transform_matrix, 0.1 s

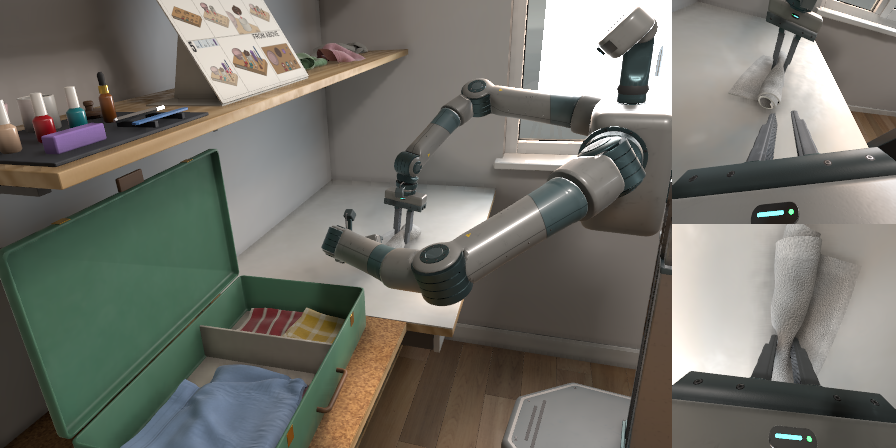R 667 -40 27, 10 0 -99, 99 -3 10, 24. L 631 205 79, -1 -85 -53, -93 -19 33, 27. Base. Camera 38 1424 738, 48 -79 -38, -87 -49 -7
right matrix: 0.025 0.994 0.104 0.667 1.000 -0.025 0.000 -0.040 0.003 0.104 -0.995 0.027; gripper: 0.024
left matrix: 0.377 -0.926 -0.015 0.631 -0.493 -0.187 -0.850 0.205 0.784 0.327 -0.527 0.079; gripper: 0.027
base: 0.000 0.000 0.000

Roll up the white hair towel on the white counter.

right matrix: 0.029 0.999 0.019 0.664 1.000 -0.029 0.001 -0.040 0.001 0.019 -1.000 0.039
left matrix: 0.294 -0.956 -0.016 0.632 -0.508 -0.141 -0.850 0.208 0.810 0.258 -0.527 0.086; gripper: 0.028
